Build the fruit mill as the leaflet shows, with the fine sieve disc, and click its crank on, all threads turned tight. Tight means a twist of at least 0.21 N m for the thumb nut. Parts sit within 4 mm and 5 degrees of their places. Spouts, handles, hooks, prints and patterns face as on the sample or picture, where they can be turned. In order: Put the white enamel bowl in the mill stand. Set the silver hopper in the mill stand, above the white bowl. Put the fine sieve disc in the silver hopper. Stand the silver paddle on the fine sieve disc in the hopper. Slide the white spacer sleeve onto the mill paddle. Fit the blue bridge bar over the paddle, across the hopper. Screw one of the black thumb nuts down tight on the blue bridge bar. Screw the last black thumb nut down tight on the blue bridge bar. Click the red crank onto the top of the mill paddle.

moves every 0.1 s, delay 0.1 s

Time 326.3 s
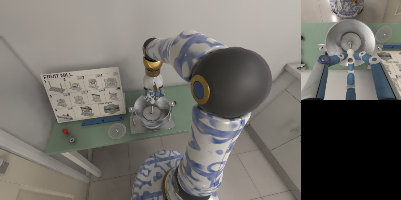C550 R505622360500600501406500533017t500482646i514508646m486508646e529531287 E489550

Rt500516492i482488489m517487489
R500501500
R499505501500501499500
R498510502
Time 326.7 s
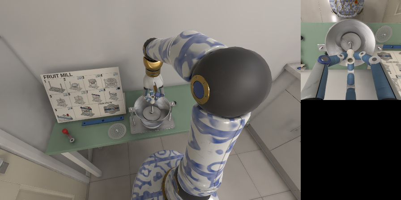C550 R505622360500600501406500533017t500482646i514508646m486508646e529531288 E489550

R499510501499500499500
R500509500
R500512500
R500517501
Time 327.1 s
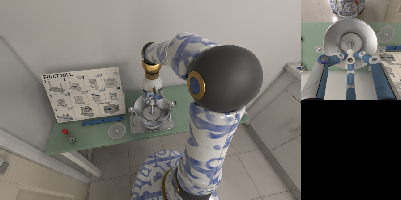C550 R504627361501600500406501533017t500482646i514508646m486508646e529531290 E489550

R500520500
R500523500
R500522500i483487489
R500520500
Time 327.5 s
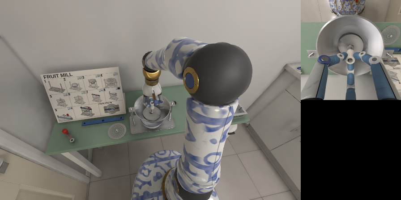C550 R504636361501600500406501533017t500482646i514508646m486508646e528533294 E489550

R500515500
R501511500
hold
R500501500t500512494i487490492m513491493
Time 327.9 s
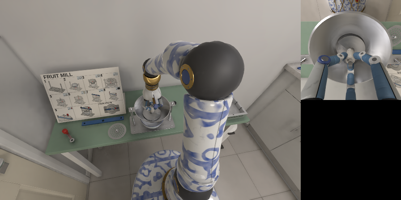C550 R505642360501600500406501533017t500482646i514507646m486508646e527534297 E489550

Rt500504498i495497498m505497498
Rt500499500i501500500m499500500
Rt500499500i501501500m499501500
Rt500499500i501501500m499501500
Rt500498500i502501500m498501500
Rt500494500i506503500m494503500
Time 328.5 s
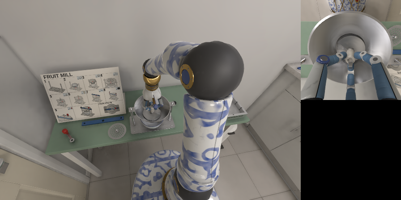C550 R504642361501600500406501533022t500480646i516509647m484509647e527534298 E489550

Rt500494500i506504500m494503500
Rt500497500m495503500
Rt500499500
hold
